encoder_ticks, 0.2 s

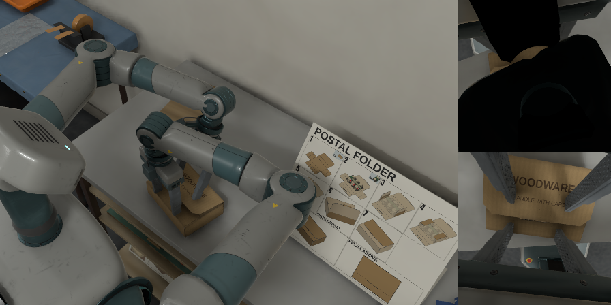R joints 78 -8 -89 103 -101 95 -64, 397 177 62, 0 0 -100, -11 -99 0, 80. L joints 81 36 -90 108 104 -98 -113, 461 169 74, -42 4 -91, 11 99 0, 81. Torso joints 630. Base. Camera -34 -535 1167, 45 49 -75, 73 -69 -1
2936,1962,1034,3224,900,3128,1324,80,2972,2460,1027,3275,3236,937,758,81,630,0,0,2048

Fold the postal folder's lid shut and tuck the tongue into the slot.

2931,1963,1027,3223,892,3124,1324,80,2970,2460,1026,3274,3233,939,756,80,629,0,0,2048
